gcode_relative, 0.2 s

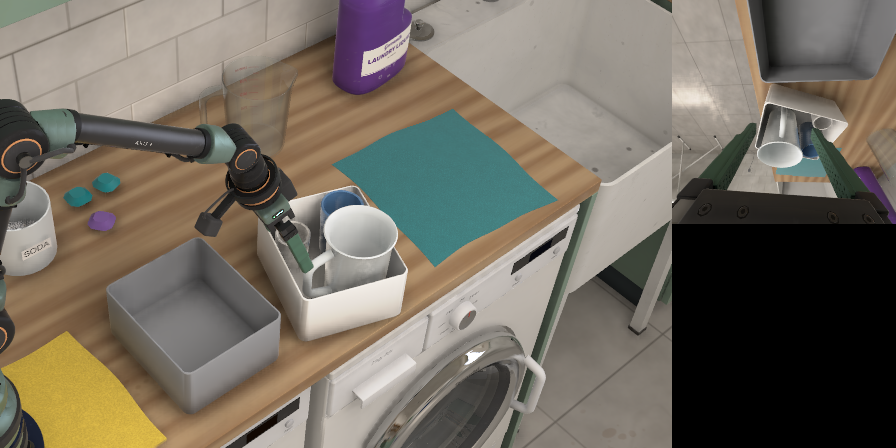R 291 -376 190, 22 -29 -93, 79 61 0, 80. Camera -771 -424 1332, 70 -1 -72, 6 -100 7

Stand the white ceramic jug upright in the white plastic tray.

G91 G1 X-0.9 Y1.8 Z1.8 A-0.2 B0.1 C0.0 S80.0
